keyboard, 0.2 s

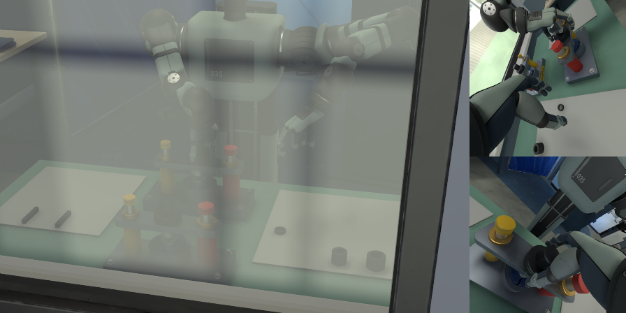R -97 702 1559, -15 99 4, 31 1 95, 72, tips 13 -3 105, 20 81 105, 5 81 106, -8 34 55. L 145 672 1499, 0 100 0, 92 0 39, 56, tips 12 -5 105, 20 -73 105, 5 -73 105, -9 -34 55. Base. Camera 844, 0 42 91, 100 1 0

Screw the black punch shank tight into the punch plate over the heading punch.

R> r1 q11 x1
